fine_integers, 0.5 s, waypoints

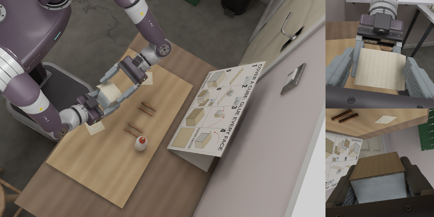R 449 -36 165, 31 86 -41, -94 34 0, 66. L 451 -21 223, -31 -87 -38, -94 34 -3, 82. Base. Camera 661 -338 1136, -3 36 -93, 86 48 16
44937,-3585,16499,-11945,16989,7728,6619,45113,-2124,22311,11633,-16898,8132,8204,0,0,0

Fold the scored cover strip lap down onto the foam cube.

44944,-3611,16490,-11939,17000,7730,5681,45566,-1703,20273,11615,-16852,8061,7199,-6,15,4
